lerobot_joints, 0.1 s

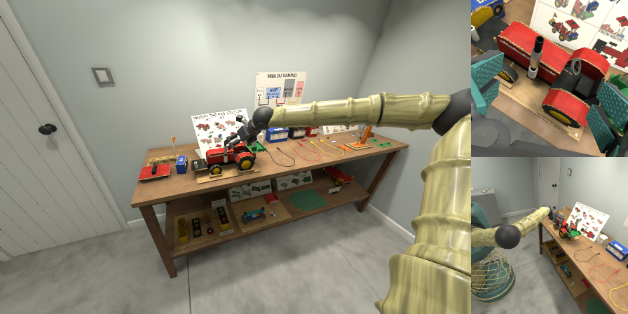R joints 141 55 44 114 83 41 44, 809 -271 216, 69 21 -69, 31 -95 1, 105. Torso joints 476. Base. Head -19 30. Camera 135 -30 549, 82 -28 -51, -33 -95 0
{"j1.pos": 140.8, "j2.pos": 54.9, "j3.pos": 44.1, "j4.pos": 113.8, "j5.pos": 83.1, "j6.pos": 40.7, "j7.pos": 43.9, "grip.pos": 94, "t1.pos": 476.2, "forward.pos": 0.0, "left.pos": 0.0, "turn_left.pos": 0.0, "pan.pos": -19.0, "tilt.pos": 30.4}

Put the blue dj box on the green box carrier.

{"j1.pos": 138.3, "j2.pos": 50.5, "j3.pos": 47.9, "j4.pos": 109.6, "j5.pos": 97.6, "j6.pos": 41.5, "j7.pos": 28.8, "grip.pos": 100, "t1.pos": 476.2, "forward.pos": 0.1, "left.pos": 0.0, "turn_left.pos": 0.0, "pan.pos": -18.9, "tilt.pos": 30.4}
